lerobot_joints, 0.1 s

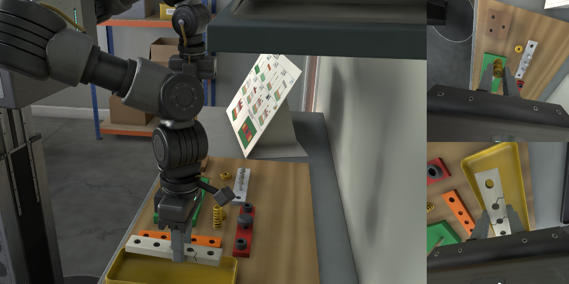R joints 101 30 -126 79 -61 15 -47, 598 -329 80, -1 0 -100, 10 -99 0, 34. L joints 115 7 -109 106 -68 19 109, 471 52 218, 0 0 -100, 98 18 0, 19. Torso joints 794. Base. Camera 873 -951 588, -30 87 -40, 94 33 1
{"right_j1.pos": 100.7, "right_j2.pos": 30.4, "right_j3.pos": -126.4, "right_j4.pos": 78.6, "right_j5.pos": -61.4, "right_j6.pos": 15.2, "right_j7.pos": -46.7, "right_grip.pos": 31, "left_j1.pos": 115.0, "left_j2.pos": 7.1, "left_j3.pos": -109.0, "left_j4.pos": 105.8, "left_j5.pos": -68.2, "left_j6.pos": 19.5, "left_j7.pos": 108.7, "left_grip.pos": 17, "t1.pos": 794.3, "forward.pos": 0.0, "left.pos": 0.0, "turn_left.pos": 0.0}

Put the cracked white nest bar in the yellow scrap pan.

{"right_j1.pos": 98.6, "right_j2.pos": 31.1, "right_j3.pos": -125.2, "right_j4.pos": 76.2, "right_j5.pos": -61.6, "right_j6.pos": 14.0, "right_j7.pos": -53.9, "right_grip.pos": 22, "left_j1.pos": 114.9, "left_j2.pos": 7.2, "left_j3.pos": -109.0, "left_j4.pos": 106.0, "left_j5.pos": -68.2, "left_j6.pos": 19.3, "left_j7.pos": 108.8, "left_grip.pos": 14, "t1.pos": 795.7, "forward.pos": 0.2, "left.pos": 0.0, "turn_left.pos": 0.0}
